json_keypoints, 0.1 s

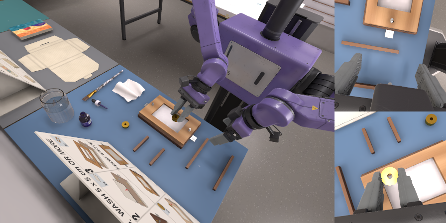R 406 -71 890, 53 -9 -84, -14 -99 2, 27. L 355 81 910, 4 -37 -93, -100 -10 0, 94. Base. Camera 760 119 1395, -52 -35 -78, -68 72 13
{"right": {"points": [342.4, -60.4, 991.1, 409.6, -47.9, 889.7, 403.0, -94.1, 890.5]}, "left": {"points": [350.6, 125.9, 1021.0, 298.8, 75.7, 909.5, 412.1, 86.6, 910.0]}, "base": [0.0, 0.0, 0.000]}

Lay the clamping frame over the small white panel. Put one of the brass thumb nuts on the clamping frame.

{"right": {"points": [293.7, -10.7, 983.8, 357.6, -15.0, 881.9, 353.8, -34.7, 882.3]}, "left": {"points": [355.5, 167.2, 1023.3, 303.8, 113.3, 913.4, 417.0, 124.5, 913.6]}, "base": [-0.1, 0.0, 0.000]}
